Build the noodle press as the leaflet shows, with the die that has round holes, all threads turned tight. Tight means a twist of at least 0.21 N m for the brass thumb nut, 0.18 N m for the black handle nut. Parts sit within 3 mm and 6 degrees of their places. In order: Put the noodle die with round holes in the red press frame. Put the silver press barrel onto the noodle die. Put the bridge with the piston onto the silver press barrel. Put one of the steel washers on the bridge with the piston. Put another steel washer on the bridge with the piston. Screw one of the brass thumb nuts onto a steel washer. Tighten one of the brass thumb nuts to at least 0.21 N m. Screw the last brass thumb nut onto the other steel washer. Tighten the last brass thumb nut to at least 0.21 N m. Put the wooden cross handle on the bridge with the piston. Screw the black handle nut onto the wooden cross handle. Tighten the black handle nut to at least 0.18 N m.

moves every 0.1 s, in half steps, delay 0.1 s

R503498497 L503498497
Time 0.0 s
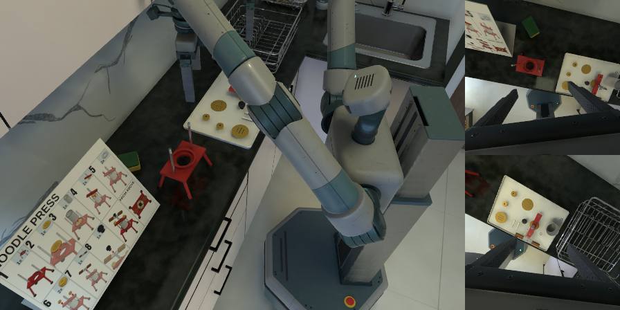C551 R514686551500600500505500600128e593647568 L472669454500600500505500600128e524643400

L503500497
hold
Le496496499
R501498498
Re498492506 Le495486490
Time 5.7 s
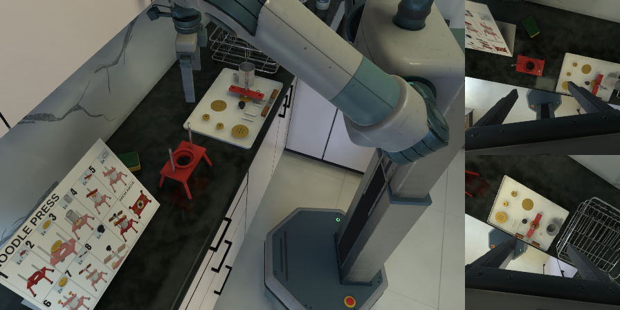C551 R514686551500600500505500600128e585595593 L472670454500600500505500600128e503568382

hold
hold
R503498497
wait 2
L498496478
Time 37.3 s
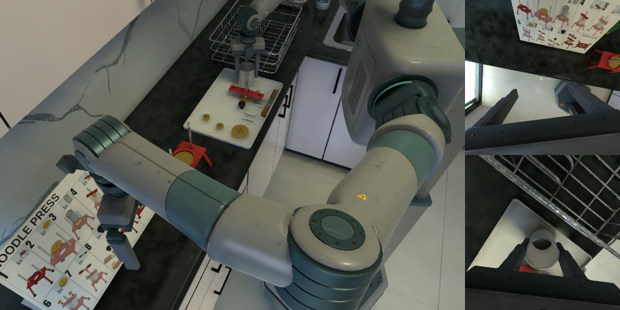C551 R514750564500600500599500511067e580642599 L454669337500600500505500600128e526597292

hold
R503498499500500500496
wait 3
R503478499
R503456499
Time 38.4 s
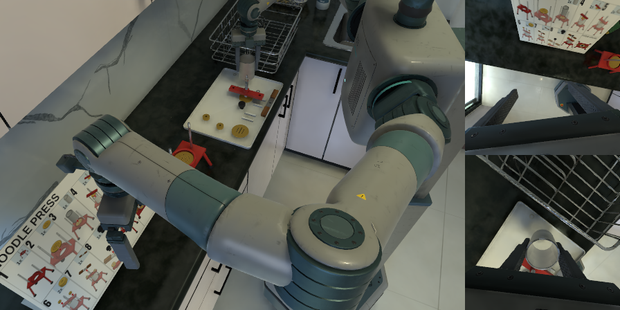C551 R514738564500600500599500510065e584639600 L454669338500600500505500600128e526597292

R478372446
R469382425e448492497
R458400404e418494491
R454412394e397500483
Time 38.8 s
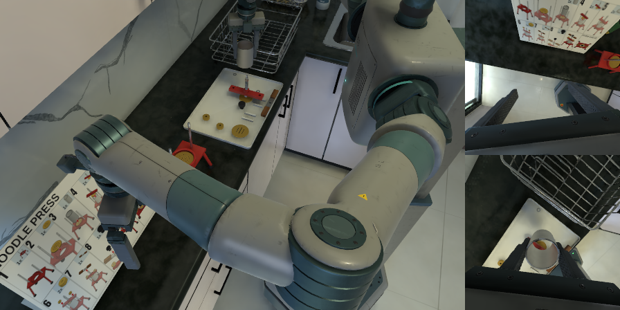C551 R509716553500600500599500511065e580636599 L454669338500600500505500600128e526598292

R451424384e382500477
R449434379
R448442376
R447450374
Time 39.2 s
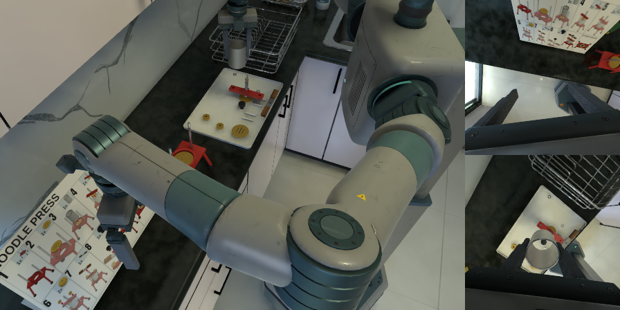C551 R502706537500600500599500511065e566636596 L454669337500600500505500600128e526597292

R446456371
R446460369
R444464368e363492422
R444466368e370488416
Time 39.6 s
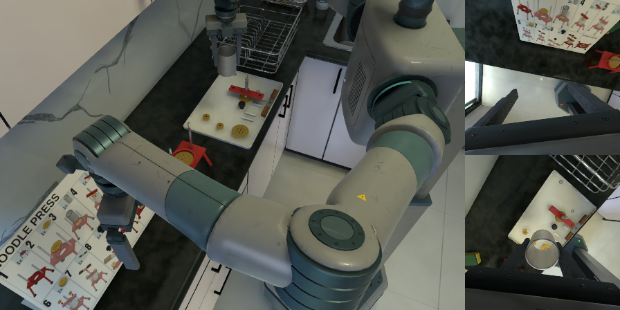C551 R493699516501600500599499511065e543636587 L454669337500600500505500600128e527597292

R444470368e376488410
R444474368e382490402
R446478369e387490393
R444480368
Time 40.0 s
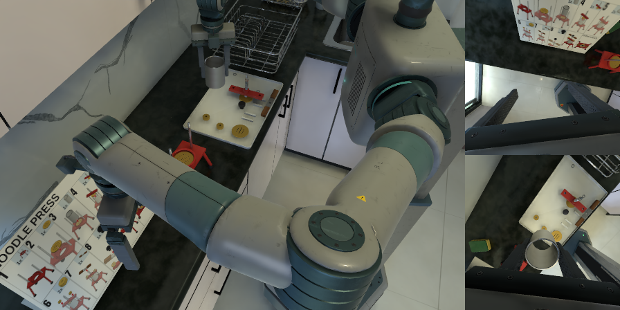C551 R482694491501600500599499511065e517634568 L454669337500600500505500600128e527598292

R444482368
R445484367
R445486367
R444488368
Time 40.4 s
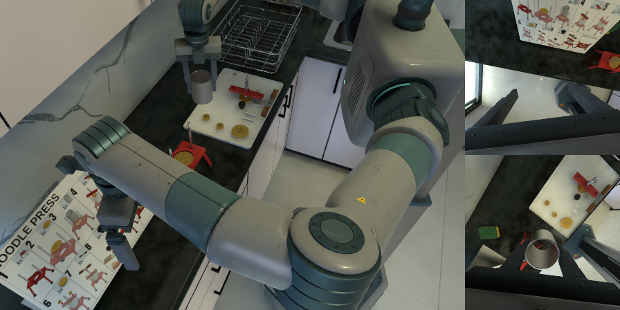C551 R473692469501600501599499511065e502632548 L454669337500600500505500600128e527598292

R444492368
R446496371
R449500383
R457504401
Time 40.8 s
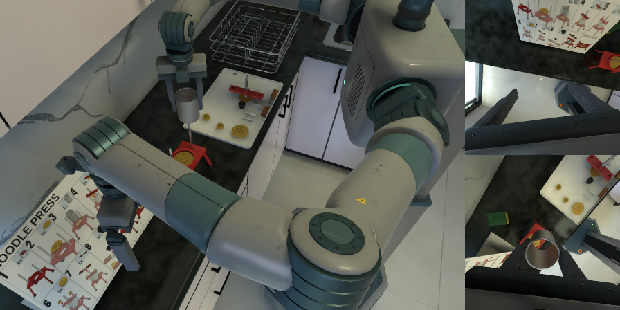C551 R464692447501600501599499511065e492632527 L454669337500600500505500600128e527598292

R469512432
R483516461
R493514484
hold
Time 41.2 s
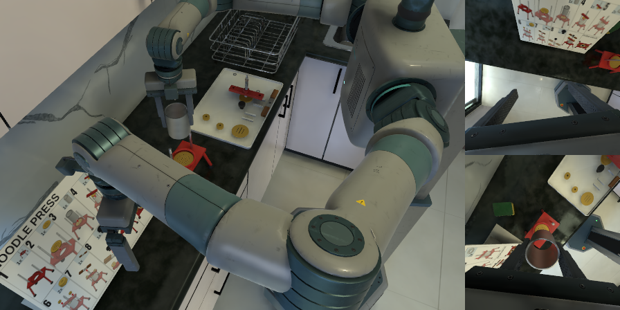C551 R460694438500600501599499511065e490633517 L454669337500600500505500600128e527598292

hold
hold
hold
hold
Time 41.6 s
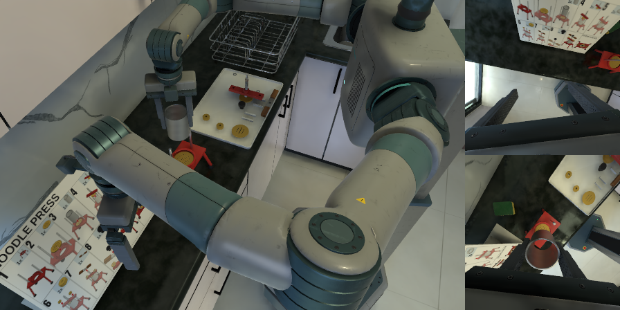C551 R459695438500600500599500511065e490634517 L454669337500600500505500600128e527598292

hold
R504496506
hold
hold
hold
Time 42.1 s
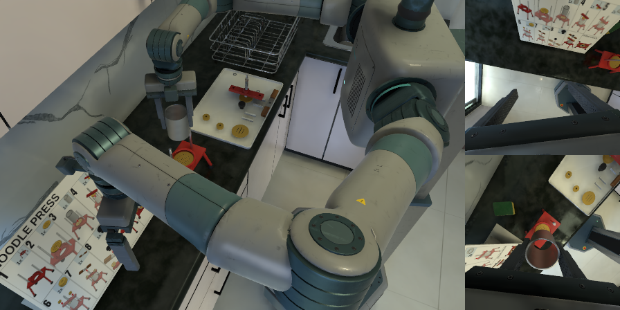C551 R460695438500600500599500511065e490634518 L454669337500600500505500600128e527598292

hold
R503516503
R503540503
R503570503
R504588501
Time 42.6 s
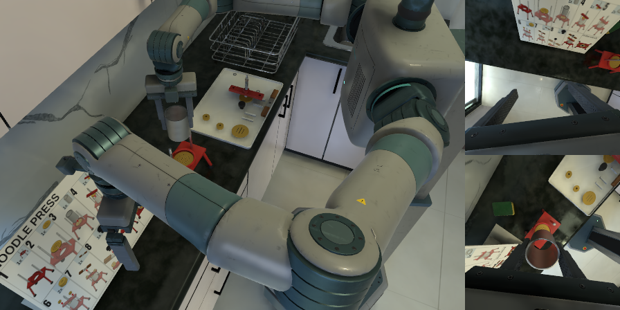C551 R460699438500600501599500511065e490637518 L454669337500600500505500600128e527598292

R504598501
R504600501
R504590501
R504576501
